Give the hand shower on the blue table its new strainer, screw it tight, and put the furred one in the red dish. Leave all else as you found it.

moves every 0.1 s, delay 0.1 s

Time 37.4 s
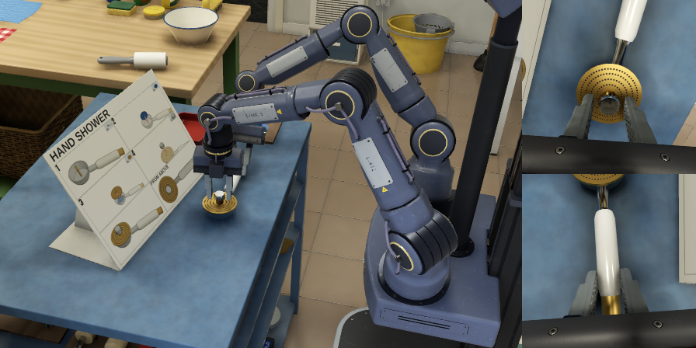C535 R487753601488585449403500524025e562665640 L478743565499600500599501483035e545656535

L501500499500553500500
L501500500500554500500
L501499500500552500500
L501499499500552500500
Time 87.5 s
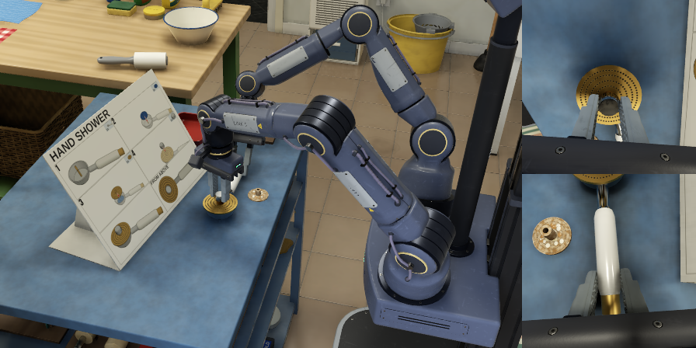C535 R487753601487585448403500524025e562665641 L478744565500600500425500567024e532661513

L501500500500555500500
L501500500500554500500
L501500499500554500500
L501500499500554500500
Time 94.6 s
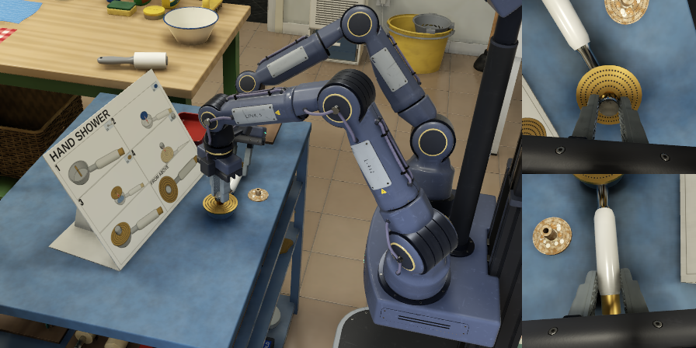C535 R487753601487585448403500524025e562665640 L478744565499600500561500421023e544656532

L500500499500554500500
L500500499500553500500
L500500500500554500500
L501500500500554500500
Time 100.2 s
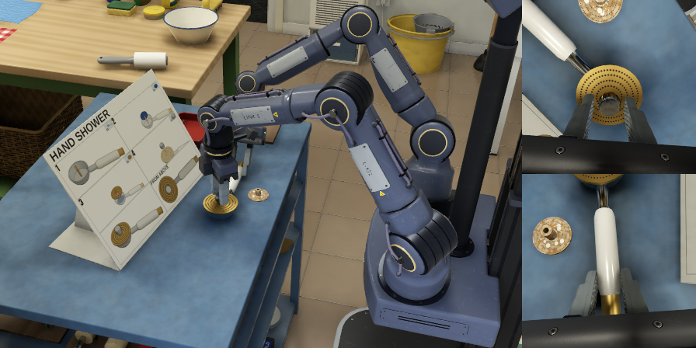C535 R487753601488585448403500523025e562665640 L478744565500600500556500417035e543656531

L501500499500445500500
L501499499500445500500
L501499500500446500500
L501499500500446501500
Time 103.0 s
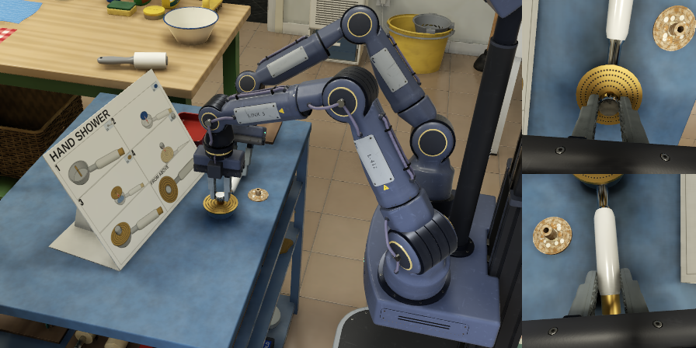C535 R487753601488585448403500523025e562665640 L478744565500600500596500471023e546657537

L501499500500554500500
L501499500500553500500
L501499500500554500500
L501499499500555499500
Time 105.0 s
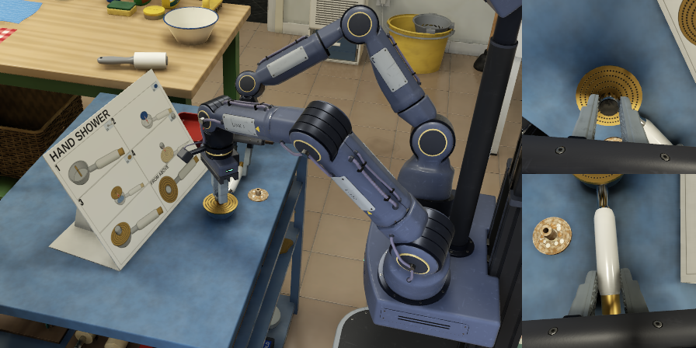C535 R487753601488585448403500524025e562665640 L478744565500600500461500592023e530662511

L501499500500553500500
L501500500500554500500
L501500499500551500500
L501500500500533500500
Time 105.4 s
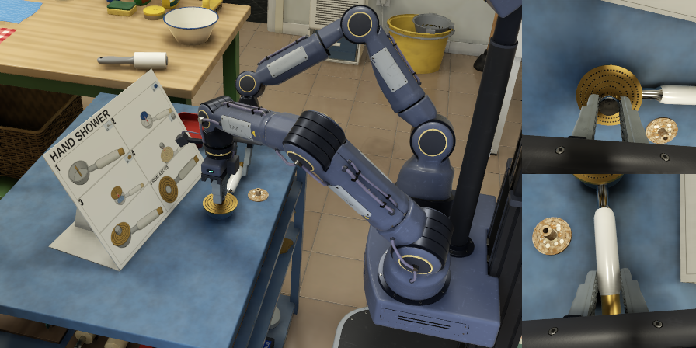C535 R487753601487585448403500524025e562665640 L478744565500600500537500593023e527665507

hold
hold
hold
R500499500500499500518 L501499500500502500513
hold
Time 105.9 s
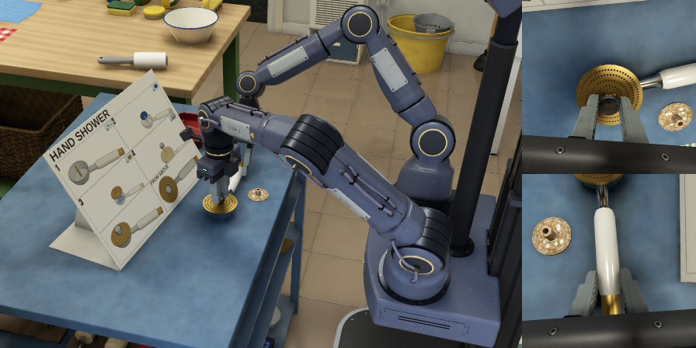C535 R487753601487585448403500524025e562665640 L478744565499600500554500584023e526666506

hold
hold
L501500499
hold
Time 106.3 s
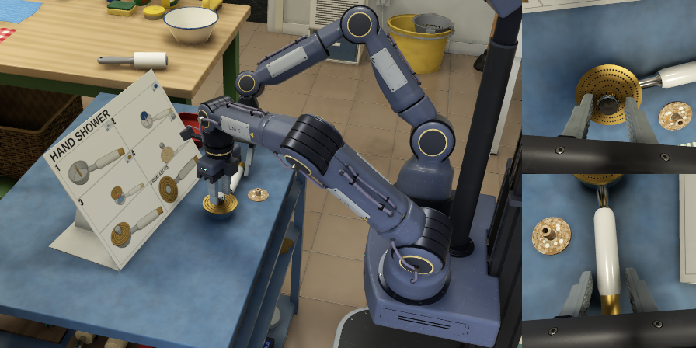C535 R487753601488585448403500523043e562665640 L478744565500600500555500583036e526666506

R501493500 L501492499
R501480500 L501478499
R503471497501502500500 L505467495500498501500
R506470493501507500500 L512464486500494502500
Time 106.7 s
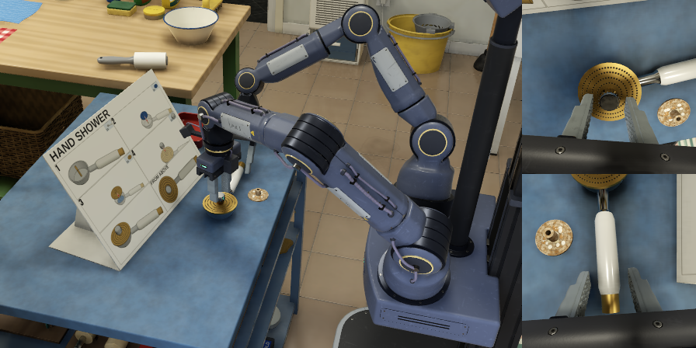C535 R487749601488585448403500523043e563664640 L478740565499600500555500583036e527665505

R509477487502512499500 L521469474499490505500
R511489484502515499500 L528481464498487507500
R512497482501517500500 L532489458498485507500
R512499483501518500500 L533491456499484508500
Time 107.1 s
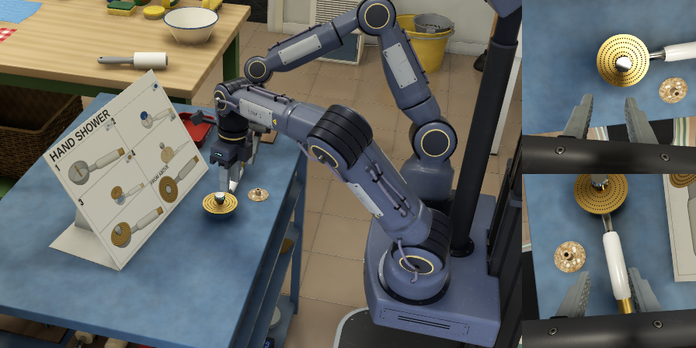C535 R490740596481586453408500538043e571656635 L486728555493600498543505590036e540655497

R512498482501518500500 L533490458500484508500
R512498481500519500500 L534490458500484508500
R512498482499518501500 L530491462500486507500
R512499483499518501500 L523493470500489506500
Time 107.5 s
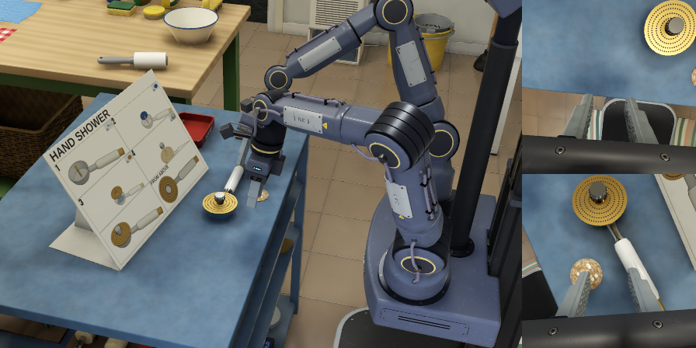C535 R495740589469586461422500562043e579650629 L501724536481598494519509598036e564647485

R511499484499517501500 L516495480500493504500
R509498487499513502500 L507498492
R506499492499508501500
hold
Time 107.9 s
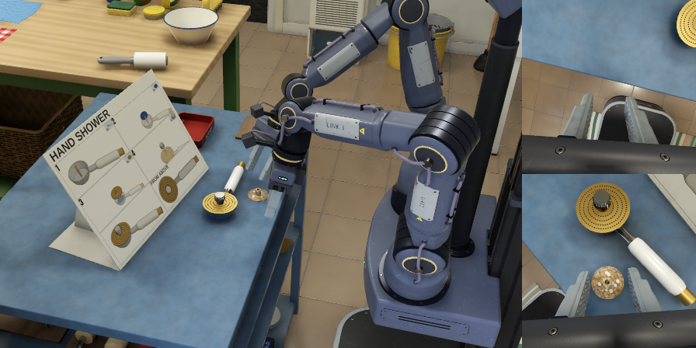C535 R499739582458585468439500579043e585646623 L508722527476597493508510599036e578646481

hold
hold
hold
R501509500500500500484
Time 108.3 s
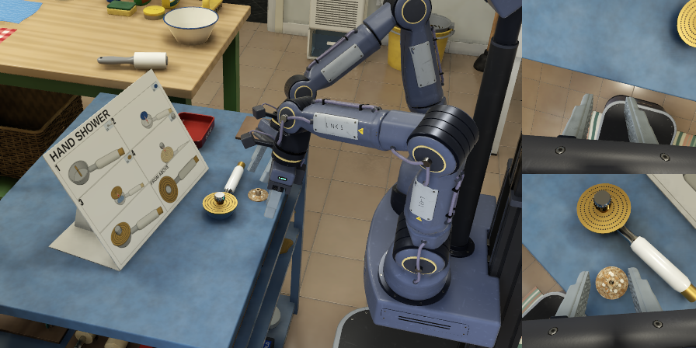C535 R500739581457585469441500581043e586646622 L507722527476597492508510599036e577646481

R501518501
R501523501
R501521500
R501518500
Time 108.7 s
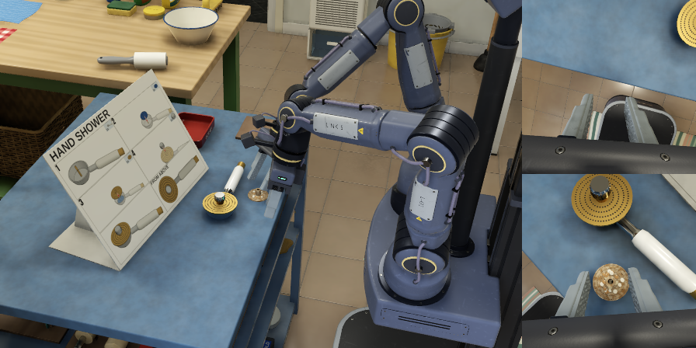C535 R500747581458585469441500581036e582647622 L507722527476597492508510599036e577646481

R500512500
R501506501
hold
R501499500
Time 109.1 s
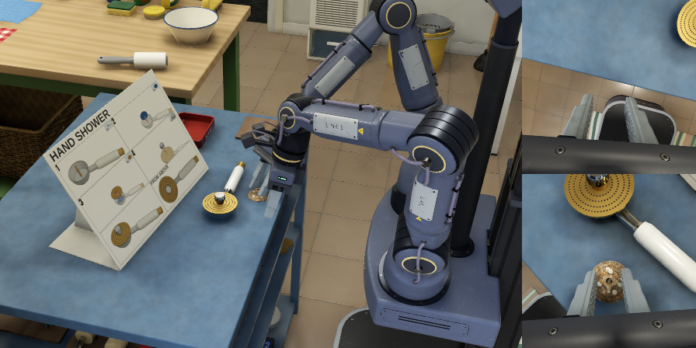C535 R500752582457585469441500581027e578649622 L507722527476597492508510599036e577646481

hold
R501500500500500501472
hold
R501499500500500500500
hold
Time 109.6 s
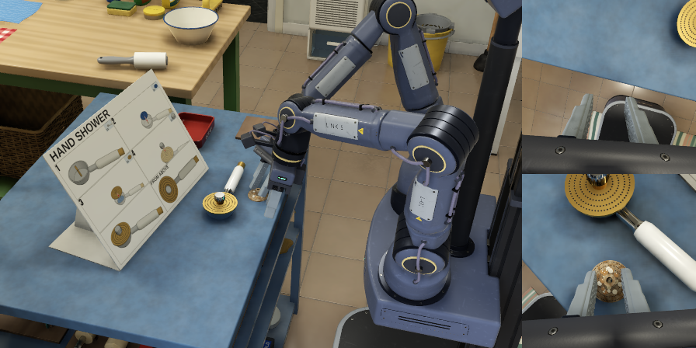C535 R500752582457585469441500581027e578649622 L507722527476597492508510599036e577646481

hold
hold
R501498500
R501487500
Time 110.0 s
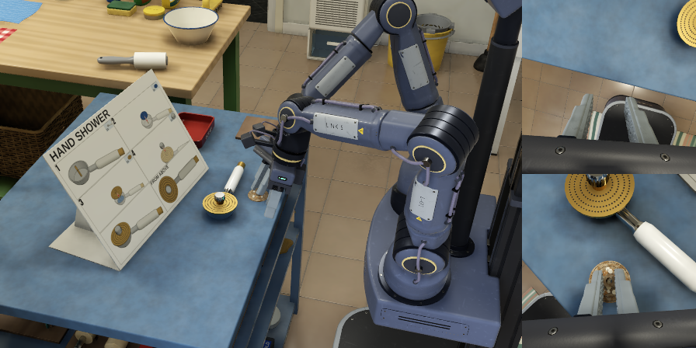C535 R500752581457585469441500581012e578649622 L507722527476597492508510599036e577646481

R500475500
R500465502e521493504
R499461507500501500500e523494507
R497467520500504500500
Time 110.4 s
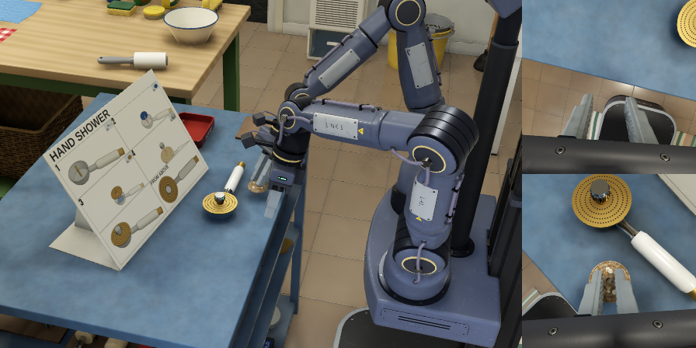C535 R499742582457585469441500581012e584646622 L507722527476597492508510599036e577646481

R495476533500506499500
R492487543501507499500
R491496549501508499500
R491500549500509500500
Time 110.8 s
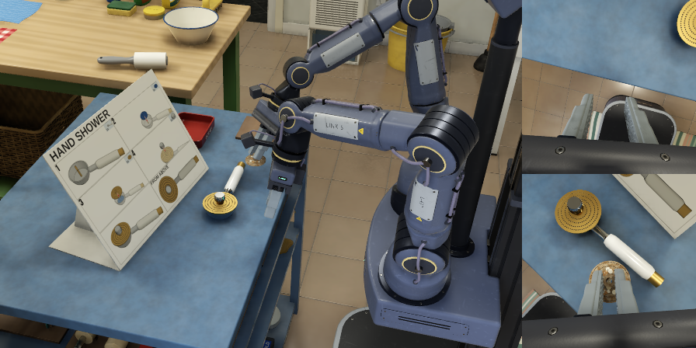C535 R497732595456585473447500585012e591645626 L507722527476597492508510599036e577646481

R491500549500509500500
R489500548501509500500
R485500547501509500500
R480500546500509500500
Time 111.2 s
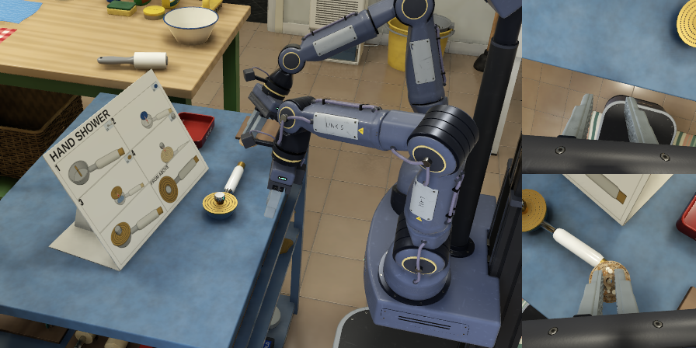C535 R492732615453586479459500591012e590647630 L507722527476597492508510599036e577646481

R475500543500509501500
R471500538500509501500
R466499536500510501500
R462499532500509501500
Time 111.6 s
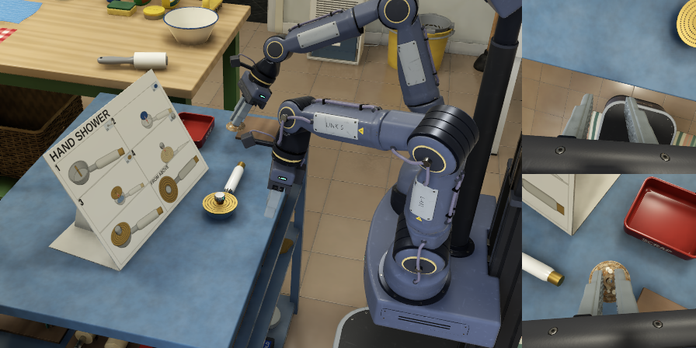C535 R481732634450585485471500596012e581650632 L507722527476597492508510599036e577646481

R462500527501508501500
R469500521501507501500
R477499514500505502500
R488498508500503502500
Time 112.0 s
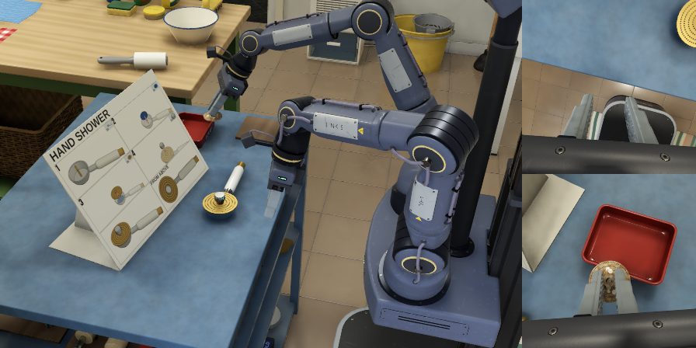C535 R465733646449585491483500599012e567657632 L507722527476597492508510599036e578646481

hold
hold
hold
R491506502
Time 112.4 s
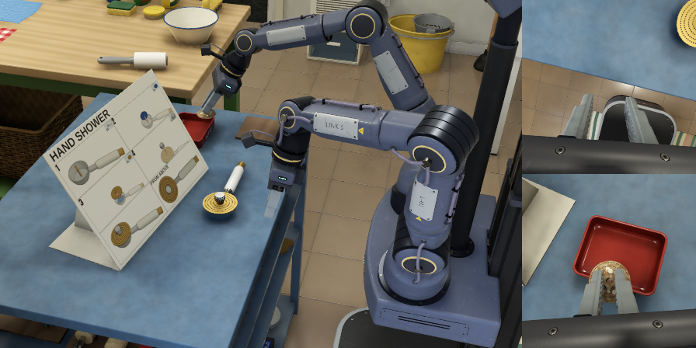C535 R462732648447585493486500599012e565659632 L507722527476597492508510599036e578646481

R480513505
R473520507
R475523507
R484526505
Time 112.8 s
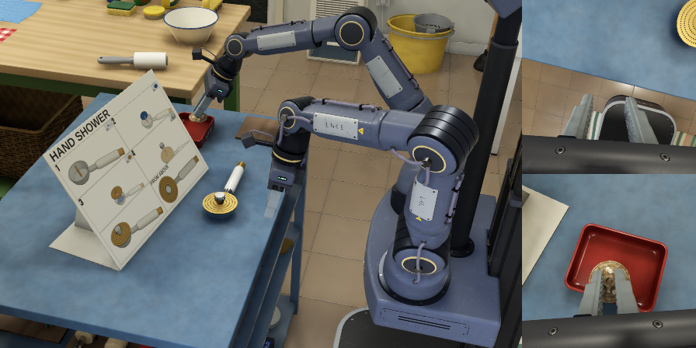C535 R455738650448585493486500599012e557665632 L507722527476597492508510599036e578646481

R494526502
R499522500
R501515500
R502508500
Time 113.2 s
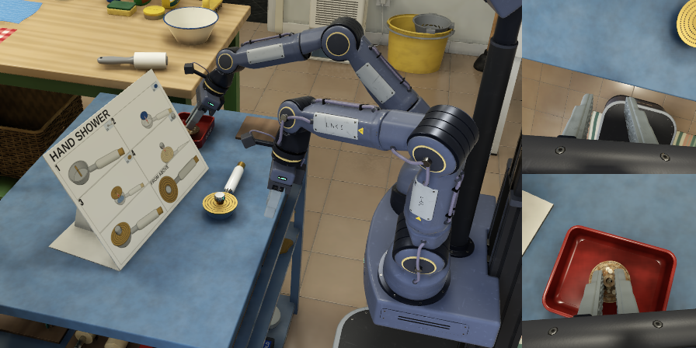C535 R450749651447585493486500599012e551672634 L507722527476597492508510599036e578646481

hold
hold
hold
R500499499500500500519
hold
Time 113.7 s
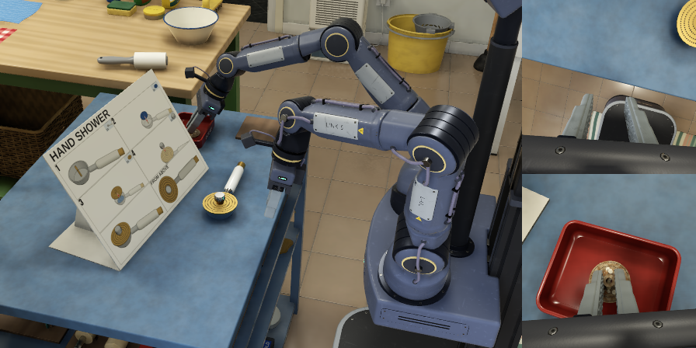C535 R450751651447585493486500599012e551672634 L507722527476597492508510599036e578646481

R501499500
hold
R501499500
hold
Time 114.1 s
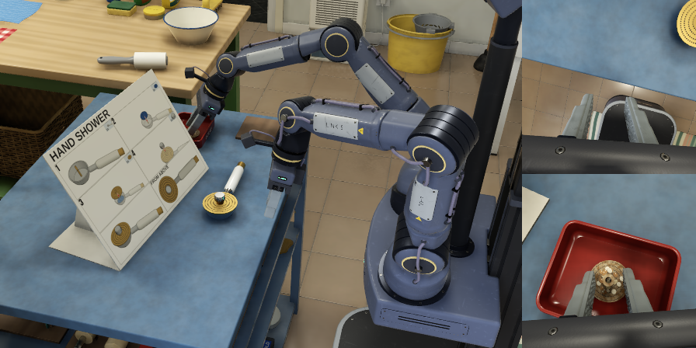C535 R450751651447585493486500599031e551672634 L507722527476597492508510599036e578646481

R501492500e501500503
R501480500e504496501
R505469499e508489498
R511462496
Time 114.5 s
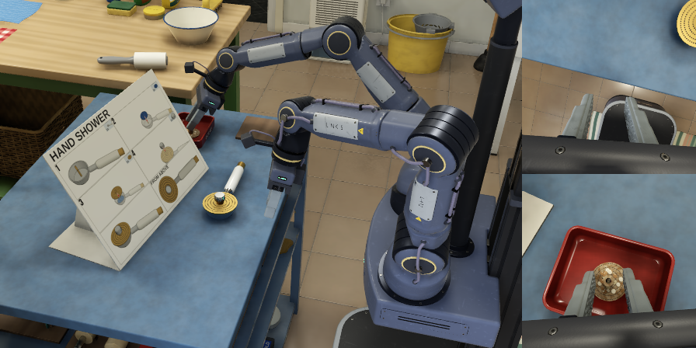C535 R450745651447585493486500599031e552671635 L507722527476597492508510599036e578646481

R522462494
R533467490
R540471488
R543472487
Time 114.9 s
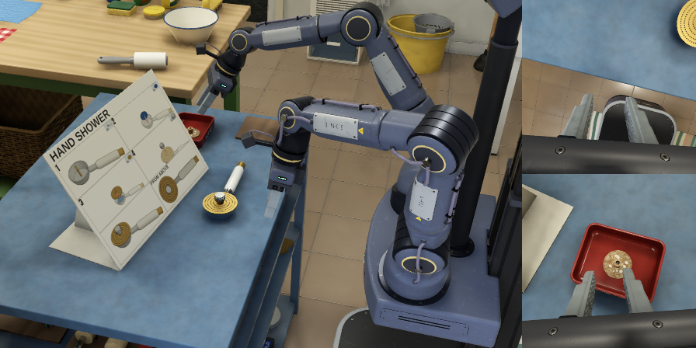C535 R461731648447584493486500599031e563661632 L507722527476597492508510599036e578646481

R539476489
R531482491
R519489494
R509495497
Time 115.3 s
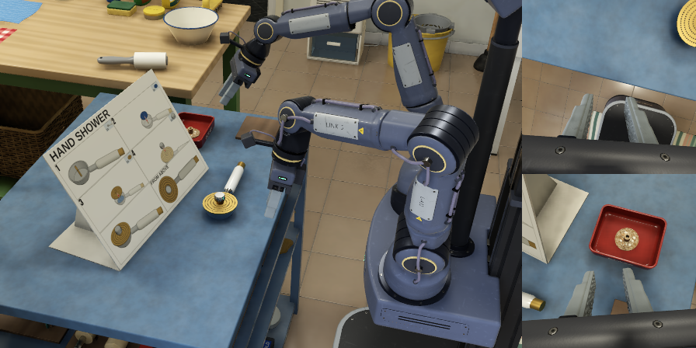C535 R476721644447584493486500599031e579651630 L507722527476597492508510599036e577646481

hold
hold
hold
hold
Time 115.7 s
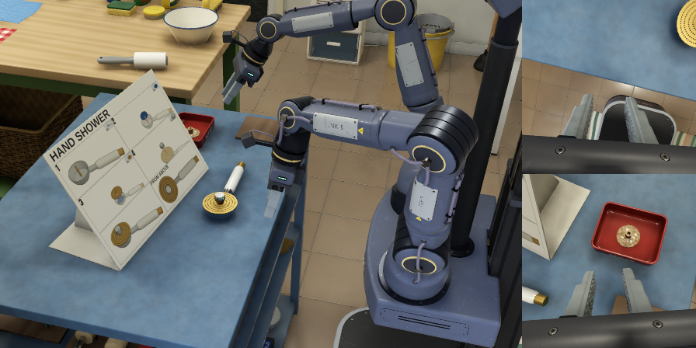C535 R477721644447585493486500599031e581650630 L507722527476597492508510599036e577646481

hold
hold
hold
hold
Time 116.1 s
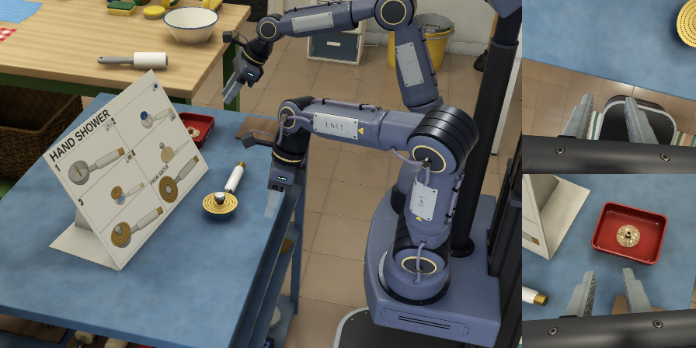C535 R477721644447585493486500599031e581650630 L507722527476597492508510599036e577646481

done
